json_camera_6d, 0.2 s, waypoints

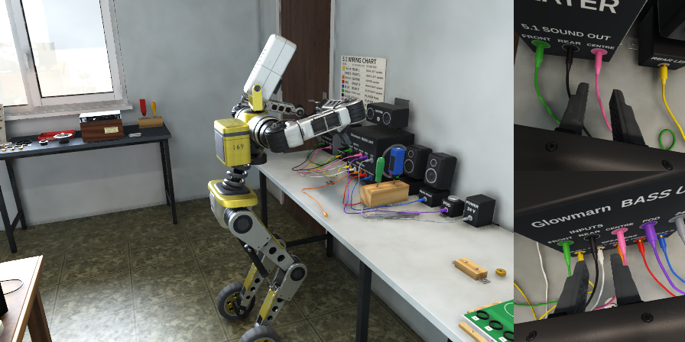R 420 -138 1878, 57 69 44, 33 30 -90, 26. L 356 -186 2310, 59 71 39, 23 32 -92, 26. Base. Camera 698, -4 -94 -33
{"right": {"position": [0.420, -0.138, 1.878], "rotation": [0.753, -0.655, 0.060, 0.331, 0.298, -0.895], "gripper": 0.026}, "left": {"position": [0.356, -0.186, 2.310], "rotation": [0.777, -0.629, -0.024, 0.227, 0.316, -0.921], "gripper": 0.026}, "base": [0.000, 0.000, 0.000]}

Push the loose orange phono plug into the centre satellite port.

{"right": {"position": [0.423, -0.137, 1.857], "rotation": [0.752, -0.657, 0.060, 0.331, 0.298, -0.895], "gripper": 0.027}, "left": {"position": [0.343, -0.151, 2.221], "rotation": [0.800, -0.569, -0.188, 0.009, 0.325, -0.946], "gripper": 0.026}, "base": [0.000, 0.000, 0.000]}
